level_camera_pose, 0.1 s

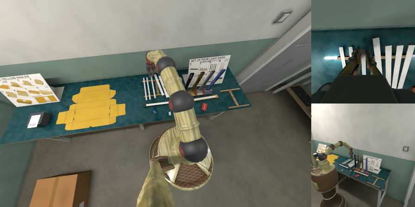R -48 925 790, -1 100 6, 99 0 16, 14. Base. Head -9 64. Camera 1723, 0 90 43, 100 0 0
R488731447499600506599500516014 B500500500 E500500

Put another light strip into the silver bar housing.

R494721444501600508599498515007
